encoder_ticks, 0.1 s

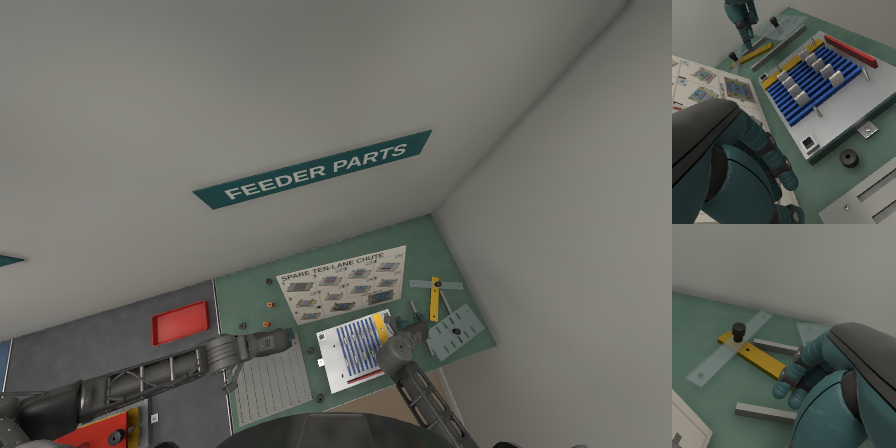R joints -40 14 -26 106 129 73 -40, 205 -251 110, 34 2 -94, 9 -100 1, 44, tips 15 17 125, 24 76 125, 6 76 125, -10 40 66. L joints -5 66 -71 117 26 -17 -14, 131 179 137, 0 0 -100, -21 98 0, 13, tips 15 -33 124, 21 -61 125, 4 -60 125, -13 -61 122. Torso joints 734. Base. Head 0 69. Camera 216 0 992, 36 0 -93, 0 -100 0
1595,2211,1755,3253,3516,2875,1595,44,15,17,125,24,76,125,6,76,125,-10,40,66,1994,2796,1239,3381,2349,1860,1884,13,15,-33,124,21,-61,125,4,-60,125,-13,-61,122,734,0,0,2048,2048,2831

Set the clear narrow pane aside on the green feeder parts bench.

1636,2206,1811,3258,3604,2909,1514,38,15,20,125,24,72,125,6,72,125,-10,40,66,1995,2796,1239,3381,2350,1860,1884,12,15,-33,124,21,-60,124,4,-61,125,-13,-61,122,734,0,0,2048,2049,2829
